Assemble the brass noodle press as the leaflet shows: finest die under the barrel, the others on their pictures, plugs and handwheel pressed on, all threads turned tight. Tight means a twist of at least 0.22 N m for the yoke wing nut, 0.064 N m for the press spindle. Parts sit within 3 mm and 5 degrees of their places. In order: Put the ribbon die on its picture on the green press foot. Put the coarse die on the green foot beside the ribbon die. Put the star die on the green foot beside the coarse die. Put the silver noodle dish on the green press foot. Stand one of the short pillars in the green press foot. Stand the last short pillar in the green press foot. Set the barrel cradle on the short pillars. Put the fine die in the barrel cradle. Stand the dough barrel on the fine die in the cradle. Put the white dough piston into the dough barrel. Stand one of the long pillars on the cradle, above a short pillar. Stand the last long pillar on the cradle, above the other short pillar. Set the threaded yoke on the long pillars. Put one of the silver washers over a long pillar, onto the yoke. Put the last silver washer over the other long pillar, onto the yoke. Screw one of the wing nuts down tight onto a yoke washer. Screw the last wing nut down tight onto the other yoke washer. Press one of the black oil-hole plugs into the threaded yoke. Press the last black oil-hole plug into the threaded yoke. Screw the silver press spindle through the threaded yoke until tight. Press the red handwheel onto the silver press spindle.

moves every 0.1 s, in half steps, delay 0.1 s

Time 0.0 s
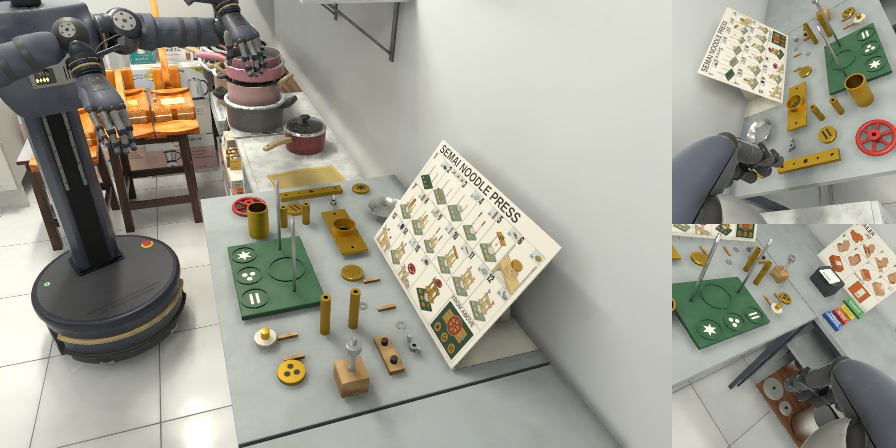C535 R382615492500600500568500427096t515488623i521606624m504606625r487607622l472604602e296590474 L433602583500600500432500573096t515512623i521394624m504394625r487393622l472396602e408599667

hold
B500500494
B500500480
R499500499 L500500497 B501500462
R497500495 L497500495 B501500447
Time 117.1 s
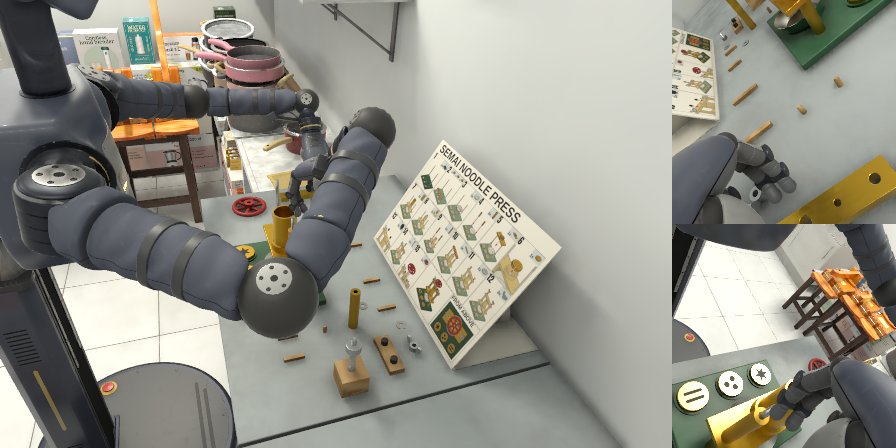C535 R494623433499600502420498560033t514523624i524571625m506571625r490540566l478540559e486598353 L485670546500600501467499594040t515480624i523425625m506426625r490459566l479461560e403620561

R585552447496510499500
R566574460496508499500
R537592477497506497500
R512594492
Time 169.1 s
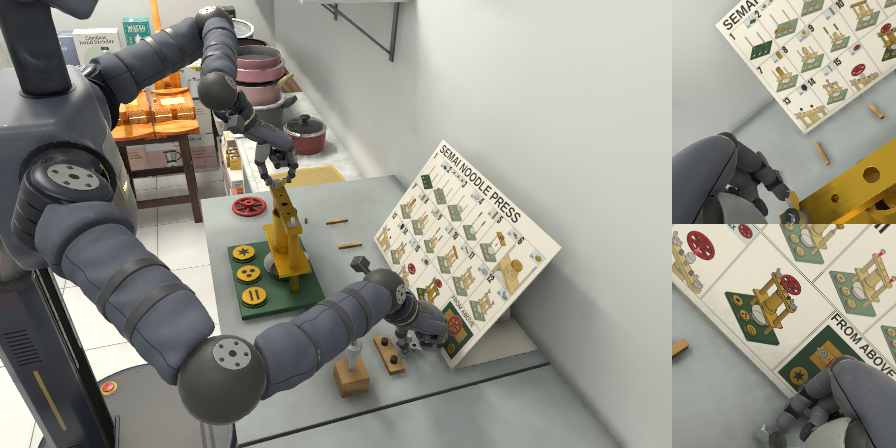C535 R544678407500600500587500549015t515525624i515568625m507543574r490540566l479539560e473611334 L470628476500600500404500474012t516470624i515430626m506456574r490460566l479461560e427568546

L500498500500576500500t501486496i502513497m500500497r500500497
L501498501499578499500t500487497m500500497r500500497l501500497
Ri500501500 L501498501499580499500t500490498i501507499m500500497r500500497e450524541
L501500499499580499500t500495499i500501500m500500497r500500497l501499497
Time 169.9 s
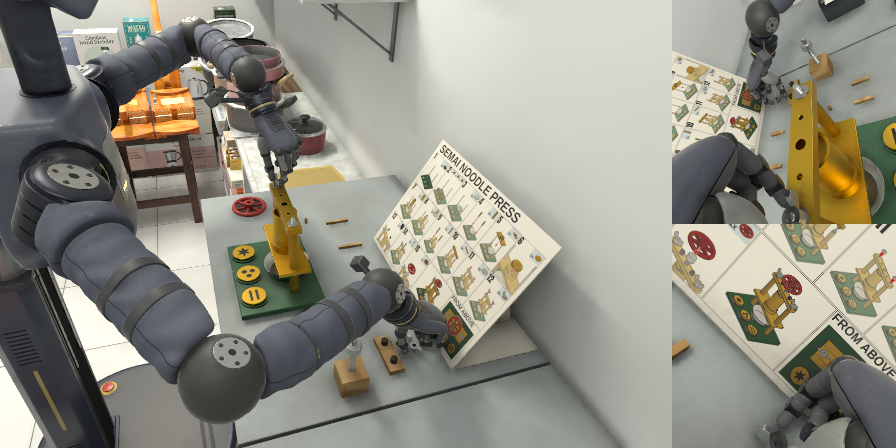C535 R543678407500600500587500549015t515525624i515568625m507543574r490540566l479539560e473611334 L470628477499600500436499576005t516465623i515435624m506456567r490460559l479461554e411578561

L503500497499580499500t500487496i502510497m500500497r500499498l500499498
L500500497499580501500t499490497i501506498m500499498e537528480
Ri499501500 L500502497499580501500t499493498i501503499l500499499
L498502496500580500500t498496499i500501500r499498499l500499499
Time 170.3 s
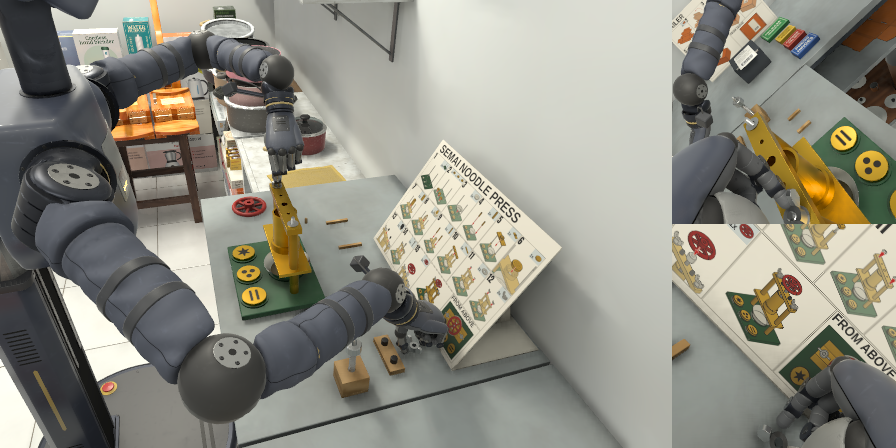C535 R543678407500600500587500549015t515525624i515568625m507543574r490540566l479539560e473611334 L471628477500600500487500599004t518465624i515436624m506456563r491459557l479460552e416584559

L498500496501580501500t497497499i501500500m500500501r499499500l500499501
L498500496501580501500t497498499i501500500m500501503r499499502l500500502e556510453
L498502496501580501500m500501504r500500503
L496500496501576501500t496497499m500500504r500501503l501501502
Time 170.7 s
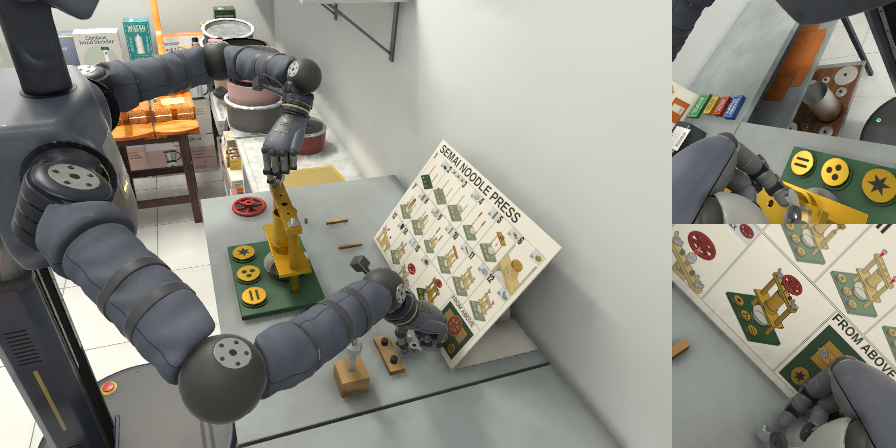C535 R543678407500600500587500549015t515525624i515568625m507543574r490540566l479539560e473611334 L471628477500600499543501590005t520465624i515434625m506456565r490458558l478459553e427589551

Rt501500500 L496500496501550501500t496493498i501505499m500500502
Ri500501501 L496500499t495490498i501507499m500499499r500500499l500500499
Lt494490497i501507498m500500497r500499497
Ll500499498
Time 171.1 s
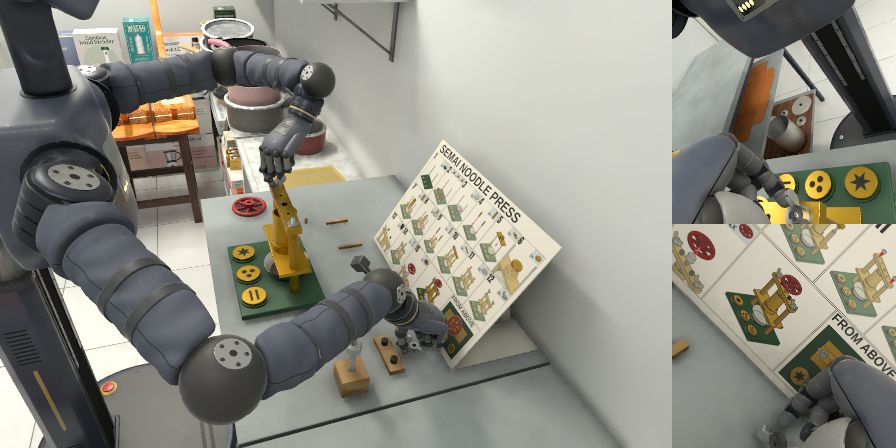C535 R543678407500600500587500549015t515525624i515568625m507543574r490540566l479539560e473611334 L471628476500600499567501575005t522465624i515435625m506456566r490459559l478459554e433590545

Ri500502500 L494502500503508503500t494494498i501504499m500499498r500499498
R499504499t499500500 L494502500501534501500t494496499i501502500m500499500r500499500e521494476
L493500499503564500500t494497499i501502500m500500502r500500501l501501501
L493502499503578500500i501501500m500501503r500501503l501501502e538482446
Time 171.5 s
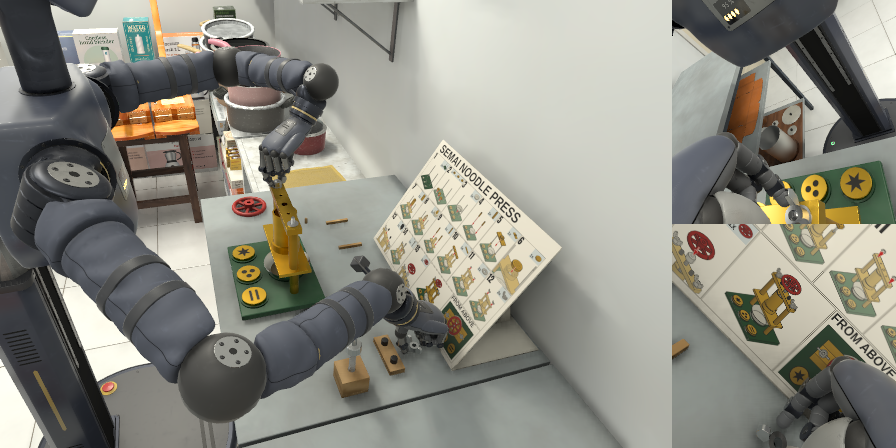C535 R543678407500600500587500549016t515525624i515568625m507543574r490540566l479539560e473610334 L471628476500600498577501563005t522465624i515434625m506455564r490457558l478459552e435589543

L494502500503578500500t494498500m500501504l501501503e534460447
L496500502504564501500r500501503e523452456
L497502503503546503500t492500500i500499500m500500503l500501502e515462468
L496502504501526501500t491503499m500500503r500501502l500500502
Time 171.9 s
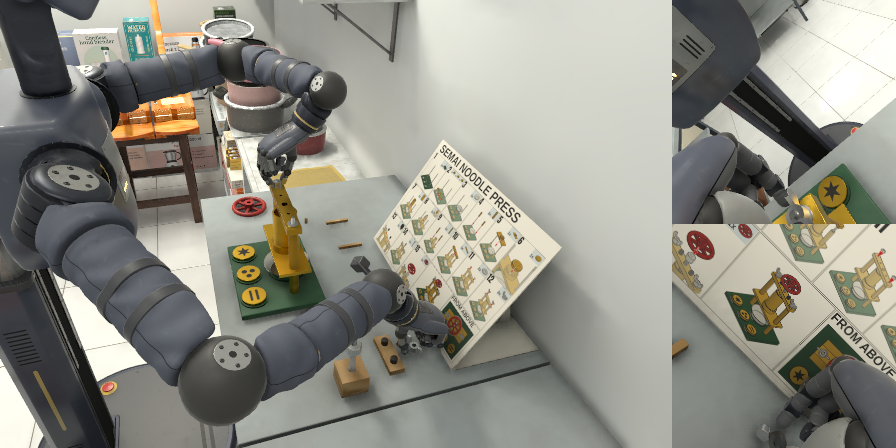C535 R543678407500600500587500549016t515525624i515568625m507543574r490540566l479539560e473611334 L471628476500600499598500520005t524466625i515434625m506457568r490459561l479460555e441583533

L496500504503512500500r500500502l500500502
Lm500500502r500500502
Rt501500500 Lt491499500i501504500
L500500500500500500500t491494498i501508498m500499499r500500499l500500499
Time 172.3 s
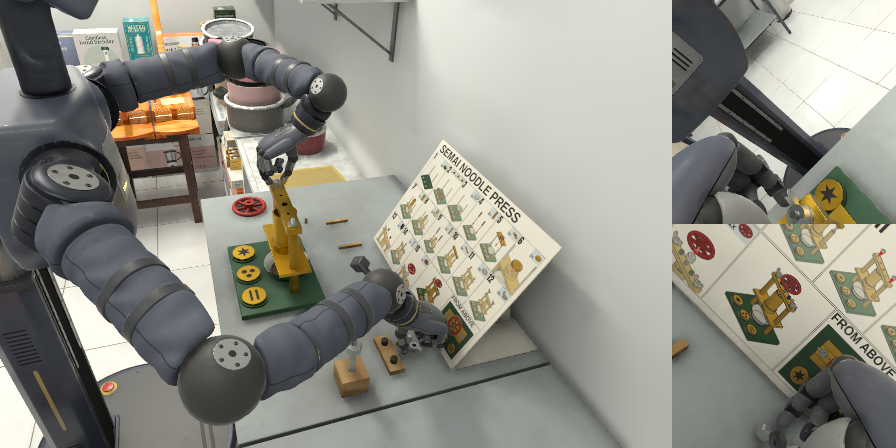C535 R543678407500600500587500549016t515525624i515569625m507543574r490540566l479539560e473611334 L471628475500600499599500514006t525466623i515434625m507457571r490459563l479460557e442581531

Lt492491497i502511497m500500497r500500497l500500498
Lm500500497
Lm500500497r500500497l501499498
Rt500502500i500499500 Lt494488497
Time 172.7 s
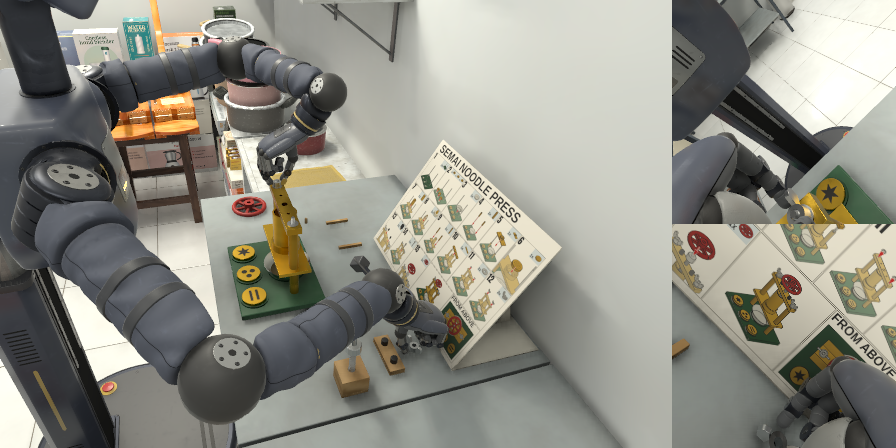C535 R543678407500600500587500549016t515525624i515569625m507543574r490540566l479539560e473611334 L471628475500600498599500515004t525465623i515436625m507457568r490459561l478460555e442581531

Rt500505500i500496500 Lt493492499i501507498r500500499l500500499
Ri500495500 Lt492504501i501499500m500500502r500500502l500500502
Rt500505500i500495500 Lt490513501i500492501m500500504r500501505
Rt500504500i501494500 L499500501t490515501i500492501r500500503l500500502
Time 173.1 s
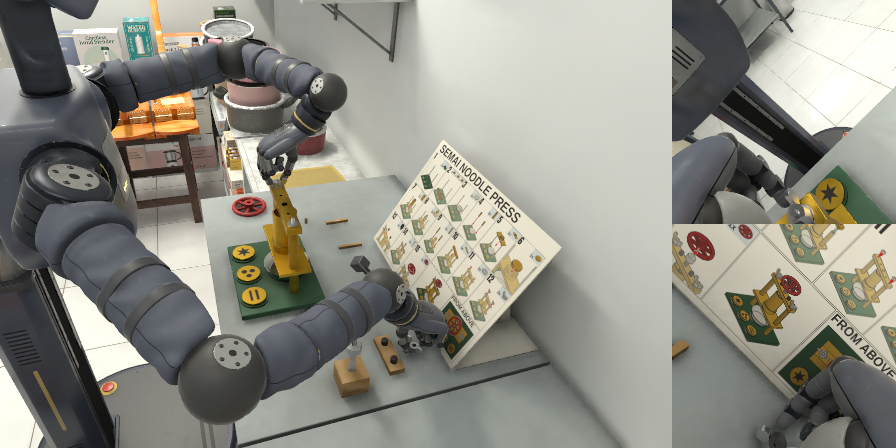C535 R544678407500600500587500549010t515530624i515567626m507543574r490540566l479539560e473611334 L471628475500600498599500515006t525466624i515434625m507457568r490459561l479460555e442581531

Rt500504500i501494500 Lt488516501i500491501r500500502l500500502
Rt500504500i501493500 Lt487514500i501492500m499500502r500500502
Rt499500500i501493500 Lt486512499i501493500m499500502l500500502
Rt500504499i501493498 Lt489506499m500500502r500500502
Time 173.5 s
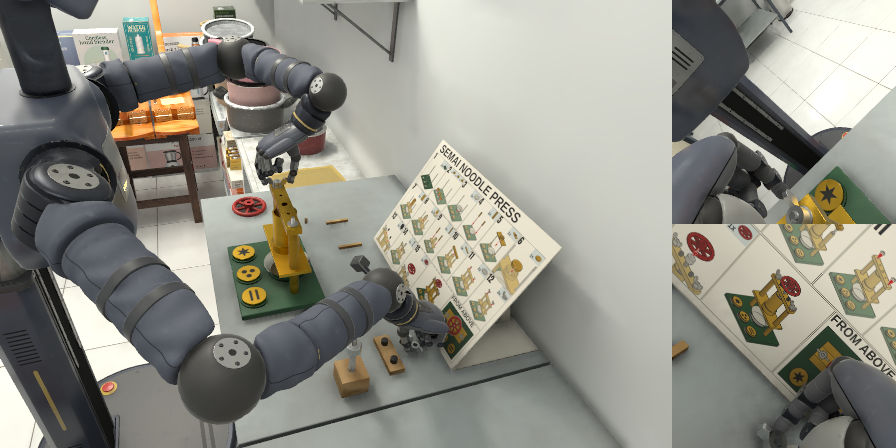C535 R544677407500600500587499549006t515533625i515563627m507543574r490540566l479539560e473611334 L471628476500600499599500514027t515483624i515425625m506457572r490460565l478460558e442581531

Rt501510497i502488496m500500497r500500497l500500498 Lt501498500i500501500m500500502l500501501
Rt502516495i502485494l501500497 Lt505495501i500503500m500500502
Ri502486495m500500497r500500497
Rt501516495i502486495m500500497r500500497l501501497 Lt503497500i500502500
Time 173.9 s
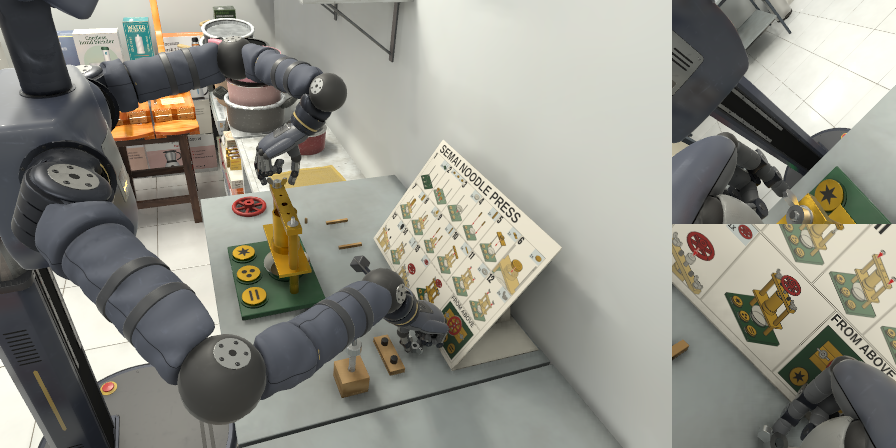C535 R544678407500600500587500549004t515533624i516560626m507543571r490540563l479539557e473611334 L471628476500600499599500514026t513482624i515425625m506457574r490460566l478461559e442581531

Rm500500497r500500497 Li500502500
Rm500500497r500500497l500500498 Lt501497500i500503500l501500500
Rt502515495m500500497r500500497l500500498 Lt501492499i501508499m500500498r500500498l501500499
Lt501487498i501513498m500500497r500500497l501500497
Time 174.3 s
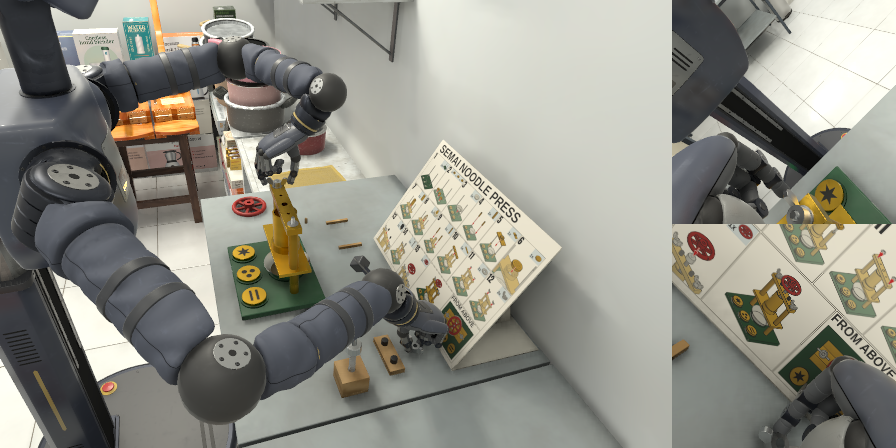C535 R543678407500600500587500549003t515534624i515560626m507544568r490540560l479540554e473611334 L471628475500600499599500514024t515480624i515426625m506457574r490460566l479461559e442581531

Rm500500497r500501498l500501498 Lt501490498i501510498m500500497
R499502499 Lm500500497r500500497l501500497
R494486500500494500500 L497500503501492501500t501493499i501504499m500500497r500500497
R486466504500486500500m500501498r500501499l500501499 L496500507503478503500t500496499i500501500m500500497l500500498
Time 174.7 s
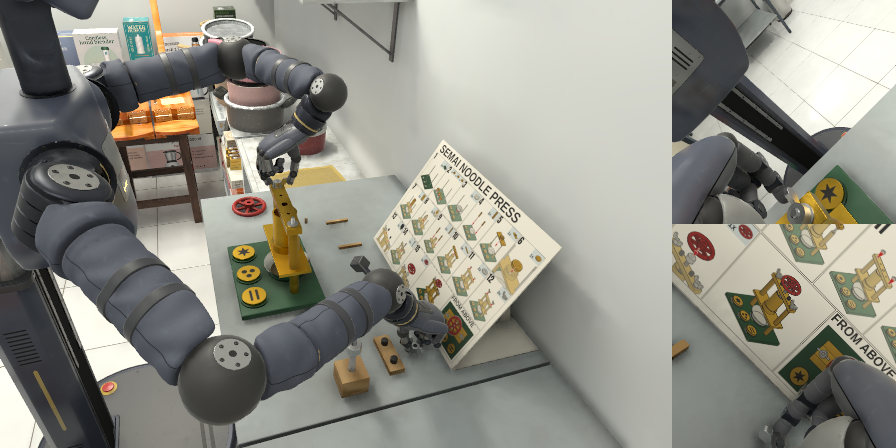C535 R543677407500600500587500549003t515534624i515560626m507544565r490541558l479541552e473611334 L471628475500600499599500515019t515478624i515431624m506457570r491460562l479461556e442581531

R471448511500468500500t502511497i502489497 L493498507501460501500t500497500i500500501m500500497r500499498l500499498
R454444518500450500500t501507498i501493498r499501499 L495496506500446500500t501498500i500499501m500499498r499499499e477498538
R446442521500440500500t501508498r499501500 L493478510500446500500i500498500m500499501l500500501e468482541
R440442522500436500500t501509497i501490497 L491458519500456500500t502500500i500496500m500500504r500500504l500501504
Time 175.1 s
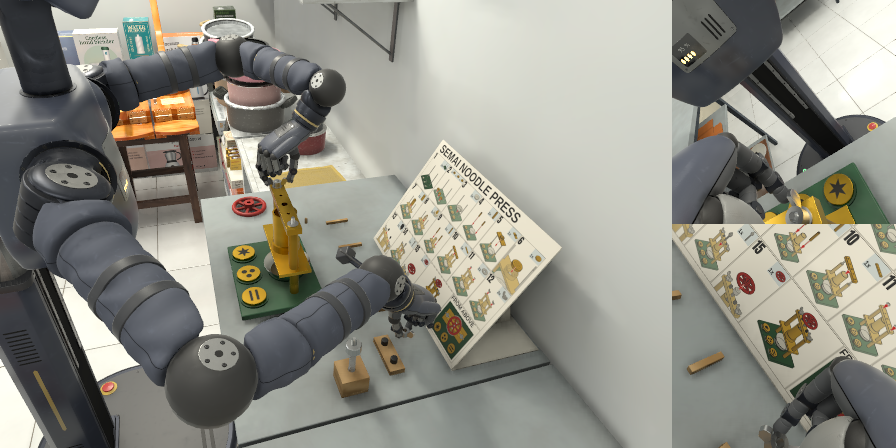C535 R536667410500600500571500571004t515534624i516561626m507545563r490542557l478542551e471607331 L471627476499600500590501544020t514478624i515431625m506456567r490459560l479460554e439581536

R439440523500432500500t502511497i502489497r500501500 L480470552500466500500
R440440522500432500500t501512496i502487496r500501499 L465502592500472500500r500500502
R440440524501432501500t501513496i502486495 L453544609500476500500m500500504r500500502l500500502e411524590
R439440526500432503500t501515495i502485494 L449574599499478501500r500500502e411532578
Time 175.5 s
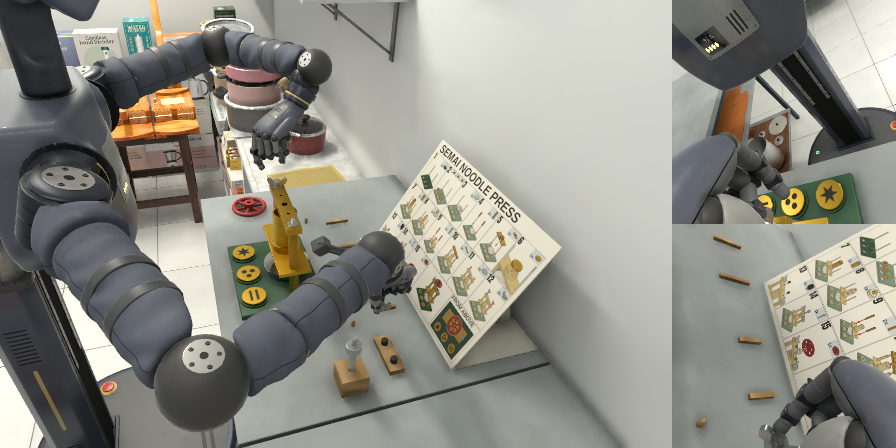C535 R523655414501600500529500596004t516534624i516561626m507545563r490543556l478542551e470603328 L465625490500600500576500565022t515479624i515427625m506456571r490459564l479461557e428579549

R439440523500432503500i503485495 L449588586500480500500l500500502e416540564
R440442522500432500500 L449592581500480500500e412540556
R440442522500432500500t502515495 L448590582500480500500
R439440523499432501500 L448590585500480500500
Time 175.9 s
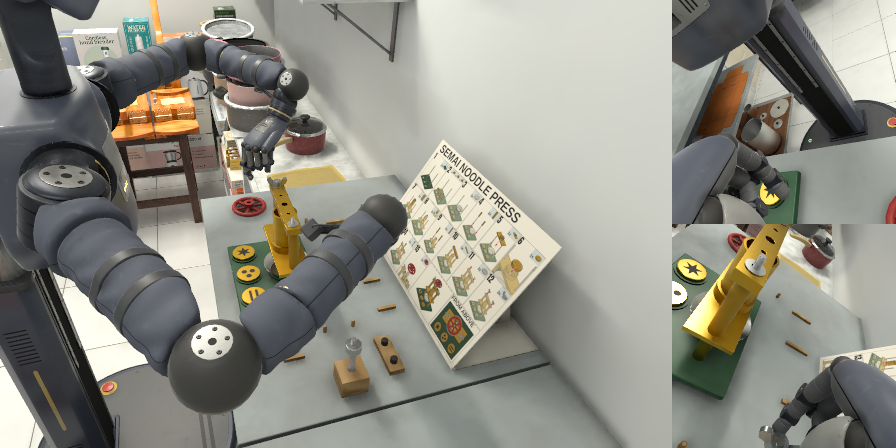C535 R511643419501600500480500598003t515534624i517560626m507545563r490543556l478542551e473601331 L454643509500600500565500576023t515479624i515427625m506457574r490459566l479461560e409587563

R439440523500432503500e532484539 L452588580500480500500
R440440524500432503500 L458584570500482500500
R440442522499432501500 L471572544501488501500
R440444522499432501500 L487558518
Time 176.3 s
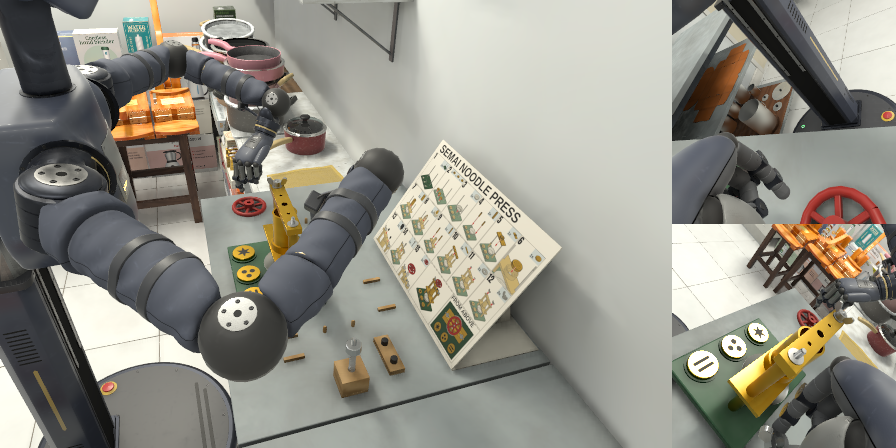C535 R497630424500600500435500576003t515534624i517560626m507545563r490543556l478542551e479599339 L444662525500600499554501584023t515479624i515427625m506457574r490459566l479461560e392594570

R446452530499432501500 L499536504
R453460541499432501500e540486581
R460474556499434501500t502513496i501487495e539486594
R469488564500440500500t502508498i500491497e534492600
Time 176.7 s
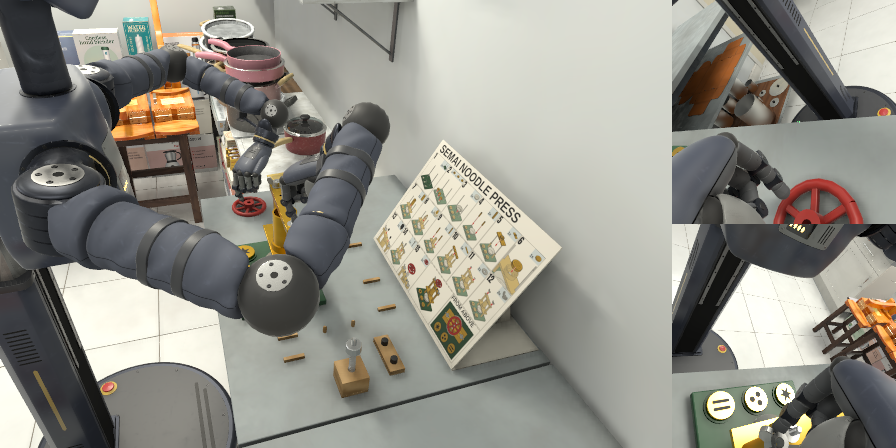C535 R486621431500600500407500535003t515534624i517560626m507545563r490543556l478542551e487596353 L444668526499600500553500585023t515479624i515427625m506457574r490459566l479461560e390598570

R480506552500456500500t502506498i500493498e521504578
R489520533500474500500m500500501r500500501e511498548
R495518512499488501500i501493498l500500501e504496517
R499506501500496500500
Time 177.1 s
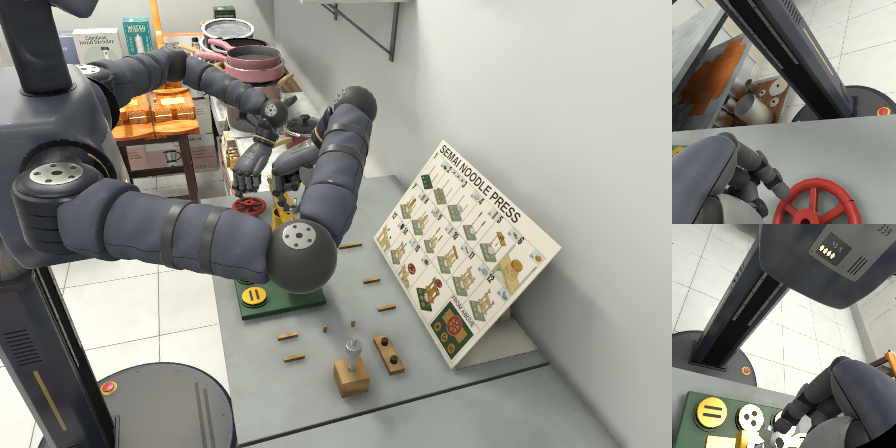C535 R483623441500600500400500508004t517533624i515561626m507545563r490543557l478542551e492595369 L443668526499600500553500585023t515479624i515427625m506457574r490459566l479461560e390597570

Rt500507498m500500501
Rr500499501l501499501
hold
R499504499501500501500
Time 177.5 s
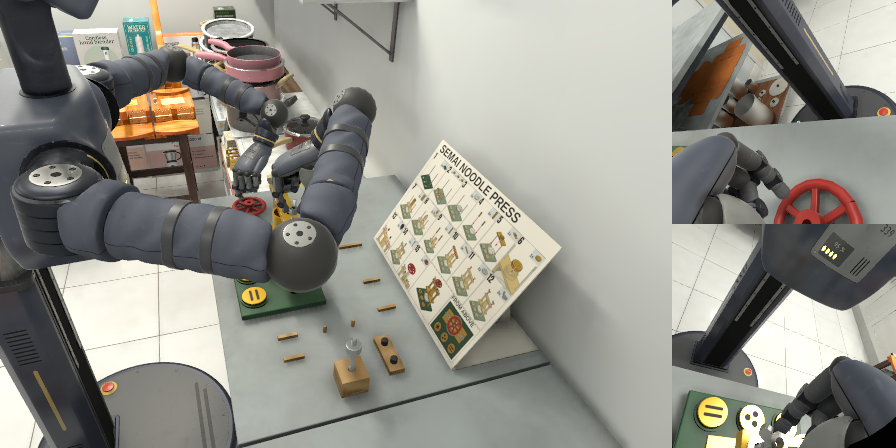C535 R483623441500600500400500507004t517533624i515561626m507545564r490542558l478541553e492595370 L443668526500600500553500585023t515479624i515427625m506457574r490459566l479461560e390598570

R500508497503500503500
R500508497502500504500
R499508499502500504500
R499510499
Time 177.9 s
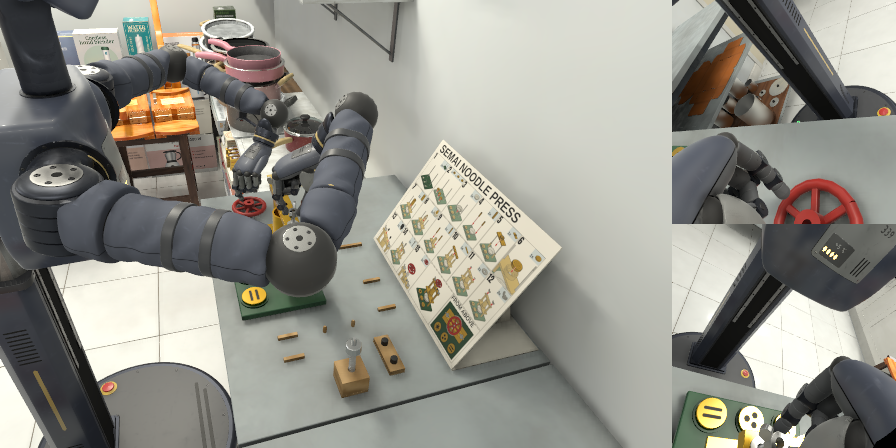C535 R482624440498600501400498507004t516533624i515561626m507545564r490542558l479541553e491596369 L443668526499600500553500585023t515479624i515427625m506457574r490459566l479461560e390598570

R500510500
R500508500
R500508500
R500510500
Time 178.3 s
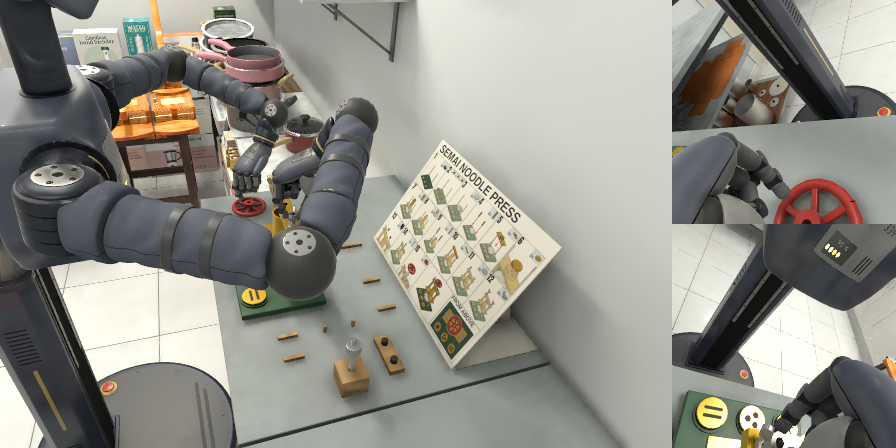C535 R482626440497600502400497507004t517533624i515561626m507545564r490542558l479541553e491597369 L443668526499600500553500585023t515479624i515427625m506457574r490459566l479461560e390598570

R500510500
R500506500
Rt499509498i501491498
Rt499510497i502490497r500501499l500501499
Rt499512497i502488497m500500499r500501498
Rt500511497i502490497
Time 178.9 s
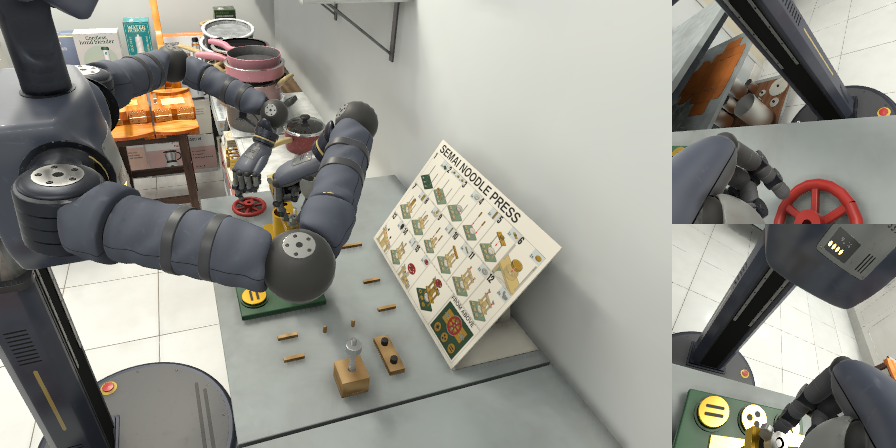C535 R482628440497600502400497507004t516533624i516561626m507545564r490542558l478541552e491598369 L443668526499600500553500585023t515479624i515427625m506457574r490459566l479461560e390598570

R502500513t500504499i500496499r500499500
R508498526t500499500i500501500m500500501r500499501l500499501
R523496531500502500500t499498500i499502500
R535494524t499496500i499503500
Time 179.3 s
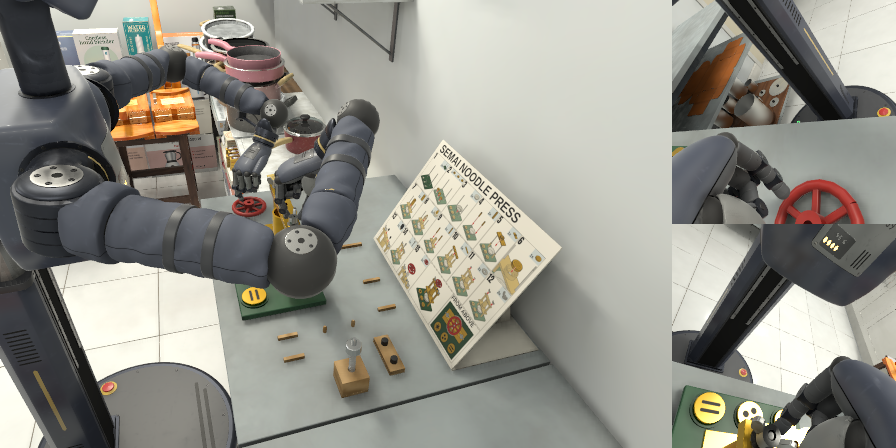C535 R484627443497600502400497507004t517534624i516562626m507545564r490542558l478541552e492598371 L443668526500600500553500585023t515479624i515427625m506457574r490459566l479461560e390598570

R540496504t499495500i499504499e502480507
R540498482t499489500i500508499m500499503r500500502l501499502e501470493
R531498469501502499500t499489500i501509498m500498504r500500504l501498503e497478473
R518500459i501507498m499500506r500499503l501498503e495492466 Le503496500
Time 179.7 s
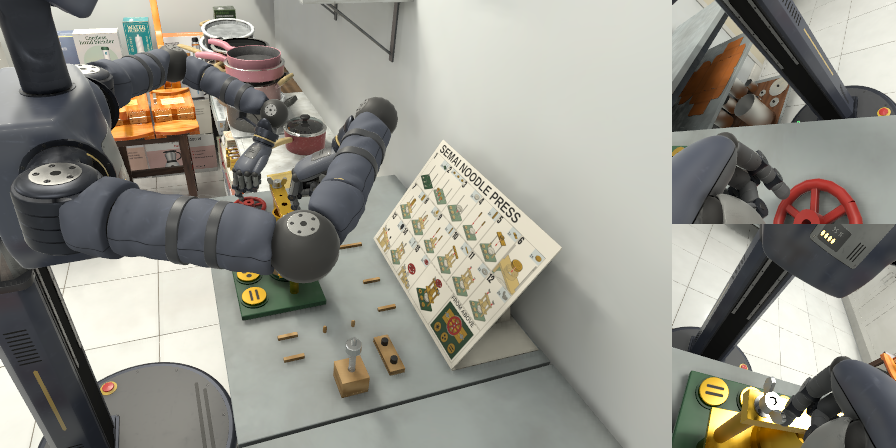C535 R492627443497600501400497508019t516525624i514573626m507544566r490542559l478540554e492595374 L443668526499600500553500585023t515479624i515427625m506457574r490459566l479461560e390597570

R498500460m499500506r500500502l501499503
R481498464499500499500i502503500r500500502
R466498475i502502501m500500503r500500502l500500502
R460500488499500501500r500500502
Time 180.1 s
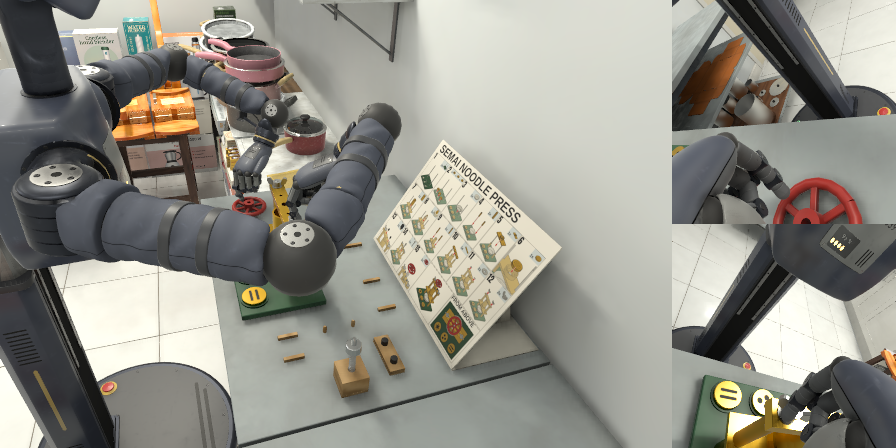C535 R491627437498600502400498509025t515519624i514575624m506543573r490541563l479538557e491594367 L444668526499600500553500585023t515479624i515427625m506457574r490459566l479461560e391597570

R461502508499502501500i501503501r500500502l500500501
R469502526500502500500l500501501
R484500536i500502501
R499500540500502500500r500499501l500501501
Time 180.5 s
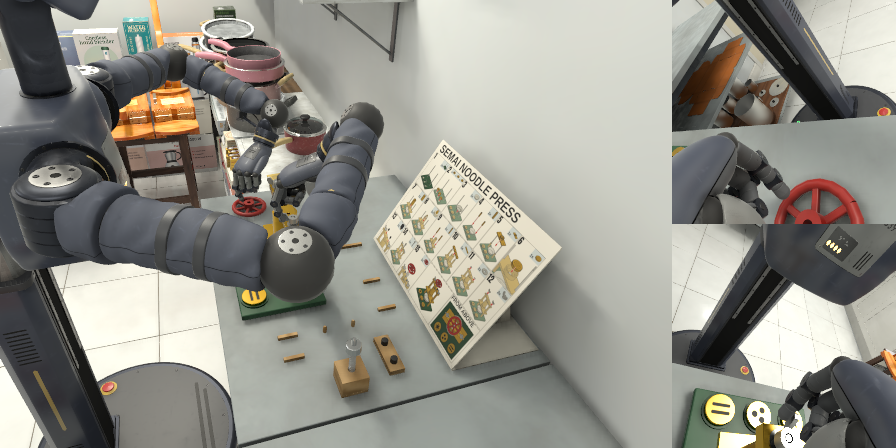C535 R484627439498600501401498510025t515519624i517575625m506544574r490541565l479539559e491595365 L444668526499600500553500585023t515479624i515427625m506457574r490459566l479461560e391597570

R516500533i499501501
R528500525r500499501e504492525
R534500509501502499500i498498500e504488517
R538500494
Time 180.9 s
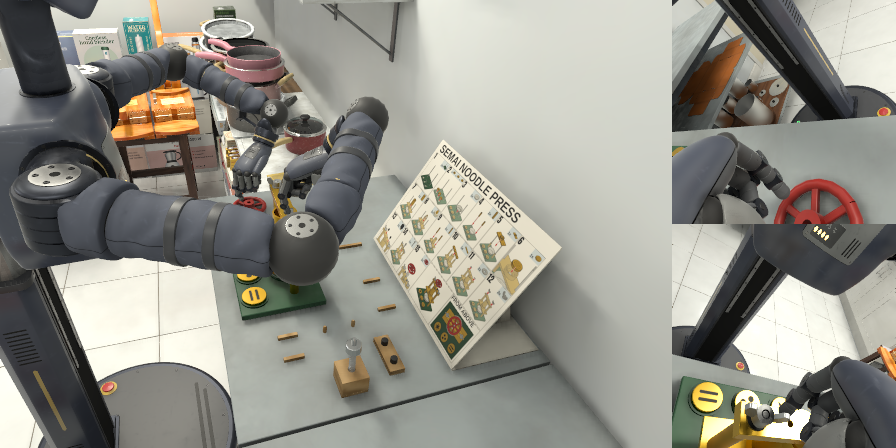C535 R488627445498600501401497511027t515519624i516579626m506544574r490540566l478539559e492594372 L443668526500600500553500585023t515479624i515427625m506457574r490459566l479461560e391597570

R531500477500502500500i499495499
R521500468500504500500
R505502461i501493499
R491500459499502499500i501493500
